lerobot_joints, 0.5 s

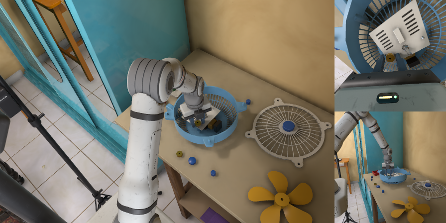R joints -24 37 108 0 34 -39, 533 207 60, 1 1 -100, 89 -46 1, 32. Torso joints 521. Camera 20 -334 1095, 36 51 -78, 68 -72 -16
{"j1.pos": -23.7, "j2.pos": 37.3, "j3.pos": 108.1, "j4.pos": 0.2, "j5.pos": 34.0, "j6.pos": -39.4, "grip.pos": 29, "t1.pos": 520.8}

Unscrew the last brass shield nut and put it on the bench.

{"j1.pos": -23.6, "j2.pos": 37.2, "j3.pos": 108.3, "j4.pos": 0.5, "j5.pos": 33.7, "j6.pos": 18.7, "grip.pos": 29, "t1.pos": 520.8}
